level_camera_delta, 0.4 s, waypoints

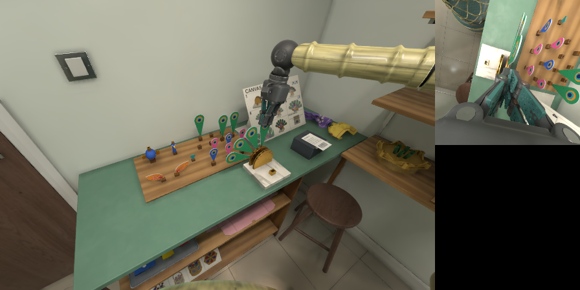R 189 357 594, -11 99 -8, -50 2 86, 2. Base. Head 0 39. Camera 597, 0 63 78, 100 0 0

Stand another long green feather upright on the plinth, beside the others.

R500505500500500500511 B500500500
